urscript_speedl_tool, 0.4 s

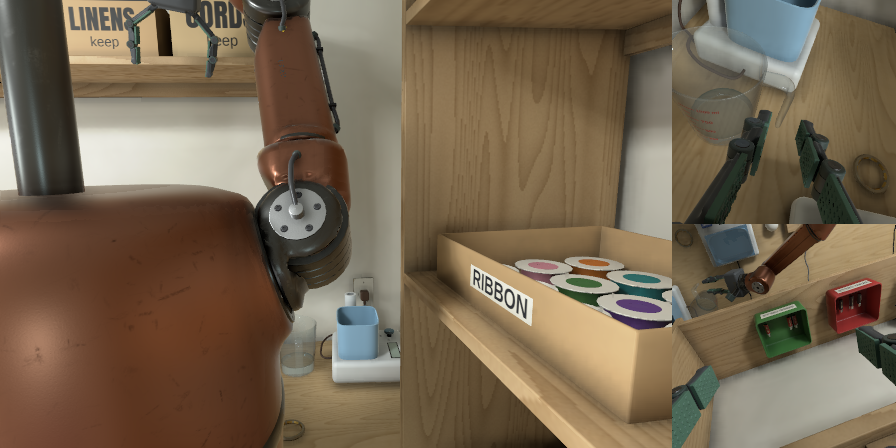R -350 -186 942, -21 94 26, -97 -17 -16, 138. L -185 490 1043, 78 62 12, 15 0 -99, 31. Camera 634, 0 17 99, 100 2 0

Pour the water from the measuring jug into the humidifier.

speedl(in_tool([0.000, 0.000, 0.000, 0.00, 0.00, 0.00]), a=5) # right
rq_move(0) # right
speedl(in_tool([-0.006, 0.004, 0.123, 0.00, 0.02, -0.02]), a=5) # left
rq_move(199) # left
